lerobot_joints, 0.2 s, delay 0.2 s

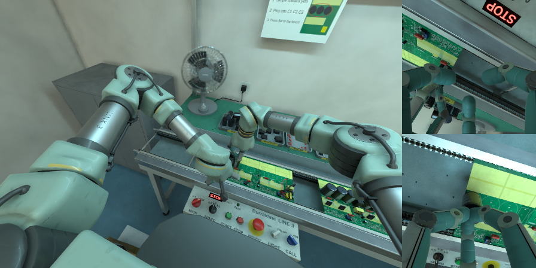R joints 90 0 -108 63 -106 82 -39, 575 74 131, 4 4 -100, -23 -97 -5, 0, tips 0 -6 142, 3 3 143, -7 1 143. L joints 99 24 -122 131 -156 84 -118, 449 110 150, 46 -9 -88, -74 50 -44, 36, tips 0 26 133, 23 -13 132, -22 -13 133. Torso joints 355. Base. Head 22 42. Camera 103 75 669, 69 26 -68, 38 -93 3
{"right_j1.pos": 89.7, "right_j2.pos": 0.2, "right_j3.pos": -107.9, "right_j4.pos": 62.5, "right_j5.pos": -106.0, "right_j6.pos": 82.2, "right_j7.pos": -38.7, "right_grip.pos": 0, "right_thumb_x.pos": 0.0, "right_thumb_y.pos": -5.8, "right_thumb_z.pos": 142.4, "right_index_x.pos": 3.1, "right_index_y.pos": 3.5, "right_index_z.pos": 142.6, "right_middle_x.pos": -6.6, "right_middle_y.pos": 1.4, "right_middle_z.pos": 142.6, "left_j1.pos": 99.1, "left_j2.pos": 23.9, "left_j3.pos": -121.6, "left_j4.pos": 130.8, "left_j5.pos": -156.0, "left_j6.pos": 84.5, "left_j7.pos": -117.5, "left_grip.pos": 26, "left_thumb_x.pos": 0.0, "left_thumb_y.pos": 26.2, "left_thumb_z.pos": 132.9, "left_index_x.pos": 22.7, "left_index_y.pos": -13.1, "left_index_z.pos": 132.4, "left_middle_x.pos": -22.5, "left_middle_y.pos": -13.1, "left_middle_z.pos": 132.6, "t1.pos": 355.2, "forward.pos": 0.0, "left.pos": 0.0, "turn_left.pos": 0.0, "pan.pos": 22.1, "tilt.pos": 42.1}

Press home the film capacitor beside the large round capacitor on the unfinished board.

{"right_j1.pos": 88.3, "right_j2.pos": -0.2, "right_j3.pos": -108.2, "right_j4.pos": 61.0, "right_j5.pos": -106.1, "right_j6.pos": 81.4, "right_j7.pos": -39.2, "right_grip.pos": 39, "right_thumb_x.pos": 0.0, "right_thumb_y.pos": 27.8, "right_thumb_z.pos": 116.2, "right_index_x.pos": -35.7, "right_index_y.pos": -21.1, "right_index_z.pos": 96.7, "right_middle_x.pos": 33.4, "right_middle_y.pos": -19.6, "right_middle_z.pos": 98.4, "left_j1.pos": 99.0, "left_j2.pos": 23.9, "left_j3.pos": -121.5, "left_j4.pos": 130.5, "left_j5.pos": -155.6, "left_j6.pos": 84.2, "left_j7.pos": -117.8, "left_grip.pos": 25, "left_thumb_x.pos": 0.0, "left_thumb_y.pos": 26.1, "left_thumb_z.pos": 132.9, "left_index_x.pos": 22.5, "left_index_y.pos": -12.9, "left_index_z.pos": 132.3, "left_middle_x.pos": -22.4, "left_middle_y.pos": -13.5, "left_middle_z.pos": 132.3, "t1.pos": 354.9, "forward.pos": 0.0, "left.pos": 0.1, "turn_left.pos": 0.0, "pan.pos": 22.0, "tilt.pos": 42.1}
